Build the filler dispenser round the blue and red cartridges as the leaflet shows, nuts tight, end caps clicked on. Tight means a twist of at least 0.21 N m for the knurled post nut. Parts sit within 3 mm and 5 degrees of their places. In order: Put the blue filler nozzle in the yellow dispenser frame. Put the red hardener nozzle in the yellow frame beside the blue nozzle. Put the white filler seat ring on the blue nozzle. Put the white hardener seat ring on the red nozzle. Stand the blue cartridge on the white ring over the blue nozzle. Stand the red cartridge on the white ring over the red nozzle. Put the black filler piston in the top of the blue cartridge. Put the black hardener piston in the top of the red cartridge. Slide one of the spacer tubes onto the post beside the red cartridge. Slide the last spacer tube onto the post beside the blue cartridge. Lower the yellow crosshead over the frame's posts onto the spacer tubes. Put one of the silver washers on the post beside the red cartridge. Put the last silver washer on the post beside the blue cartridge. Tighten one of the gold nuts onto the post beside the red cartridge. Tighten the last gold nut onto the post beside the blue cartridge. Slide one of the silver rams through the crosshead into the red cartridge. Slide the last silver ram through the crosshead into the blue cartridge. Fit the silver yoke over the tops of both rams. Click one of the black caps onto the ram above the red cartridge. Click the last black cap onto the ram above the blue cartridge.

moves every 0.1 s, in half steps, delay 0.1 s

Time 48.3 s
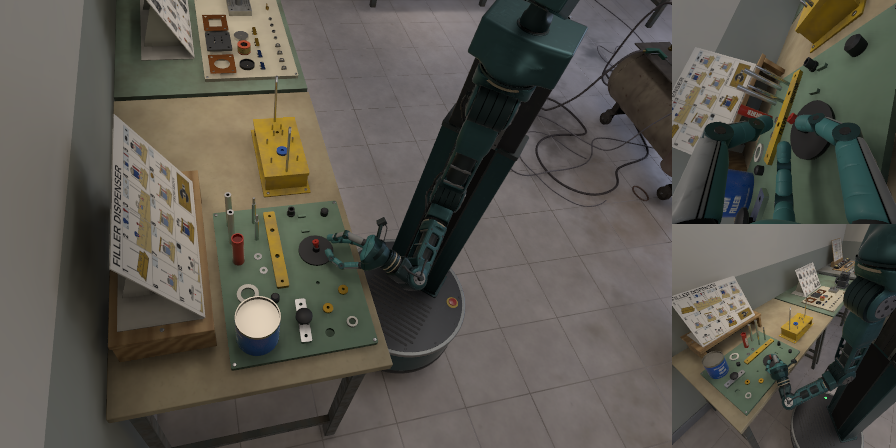C553 R536783443409522534521598492031t500476652i521512652m479512652e617760477

R493486501493500482500
R493490501493500482500
hold
R499498501
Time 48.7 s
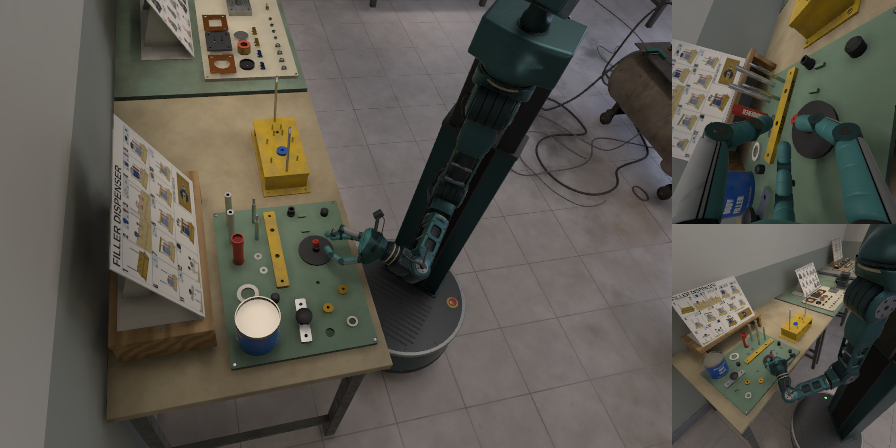C553 R534781443412535533533594488031t500476652i521512652m479512652e618760480

R500498500500500500500
hold
R500500500
Rt500499500
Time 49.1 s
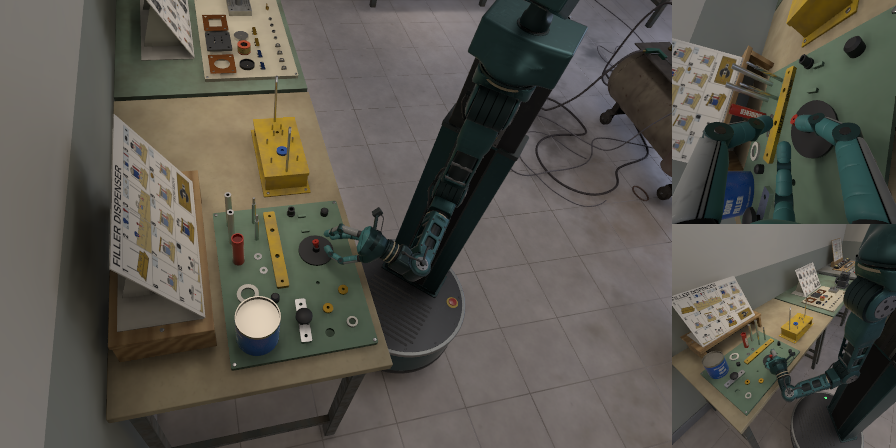C553 R534781444413537532535593487031t500476652i521512652m479512652e618760480

Rt500491503i507504503m492504503
Rt500472506i524514506m476514506
Rt500456504i541524503m461523503
Rt500455498i543525497m458524497
Rt500468494i530517494m469518494
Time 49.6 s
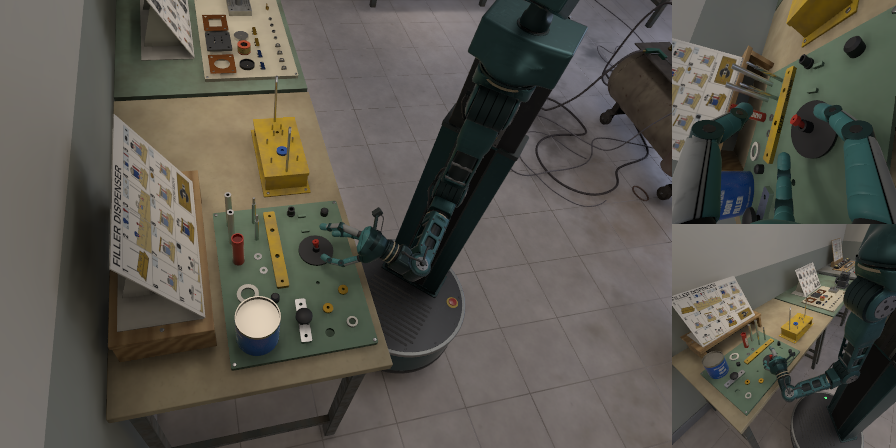C553 R534781444413537532535593487101t500440658i551529658m450529658e618760480

Rt500483495
Rt500492498
hold
hold
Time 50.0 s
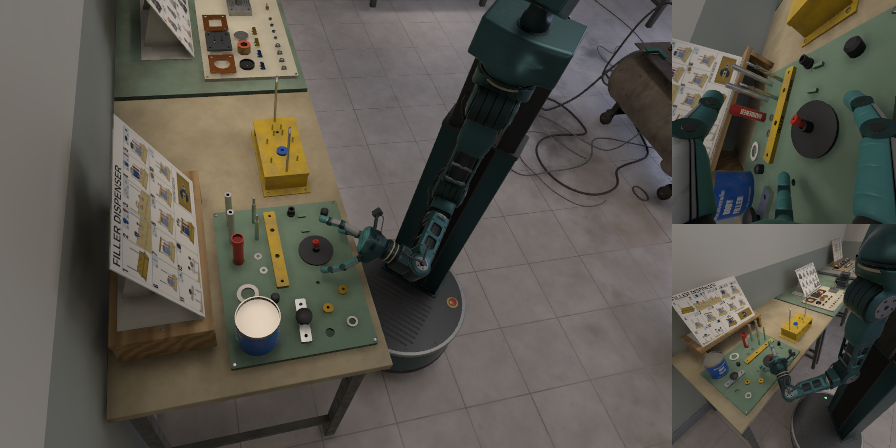C553 R534781444413537532535593487148t500415653i572542653m427542652e618760480

R499500501496500493500t500507500i498499500m503498500
R494498503493500484500t500513500i493496500m508496500
R490496504490500476500i490494500m511494500
R490496504489500469500t500509500i490494500m510494500
